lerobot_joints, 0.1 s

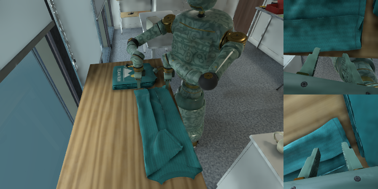R joints 68 34 -67 103 111 -125 -27, 469 -152 902, 0 0 -100, -72 -69 0, 45. L joints 81 12 -92 114 110 -112 92, 336 -10 899, 0 0 -100, -73 -68 0, 45. Torso joints 317. Base. Camera 1025 548 1617, -47 -57 -68, -75 66 -4
{"right_j1.pos": 68.2, "right_j2.pos": 33.8, "right_j3.pos": -67.2, "right_j4.pos": 103.4, "right_j5.pos": 110.8, "right_j6.pos": -124.6, "right_j7.pos": -27.4, "right_grip.pos": 41, "left_j1.pos": 81.2, "left_j2.pos": 11.9, "left_j3.pos": -91.7, "left_j4.pos": 113.7, "left_j5.pos": 110.0, "left_j6.pos": -112.4, "left_j7.pos": 91.7, "left_grip.pos": 41, "t1.pos": 317.4, "forward.pos": 0.0, "left.pos": 0.0, "turn_left.pos": 0.0}

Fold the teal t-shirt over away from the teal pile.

{"right_j1.pos": 68.2, "right_j2.pos": 33.8, "right_j3.pos": -67.2, "right_j4.pos": 103.3, "right_j5.pos": 110.8, "right_j6.pos": -124.6, "right_j7.pos": -27.5, "right_grip.pos": 41, "left_j1.pos": 81.2, "left_j2.pos": 12.0, "left_j3.pos": -91.6, "left_j4.pos": 113.7, "left_j5.pos": 110.0, "left_j6.pos": -112.4, "left_j7.pos": 91.6, "left_grip.pos": 41, "t1.pos": 317.4, "forward.pos": -8.7, "left.pos": -39.1, "turn_left.pos": 4.1}
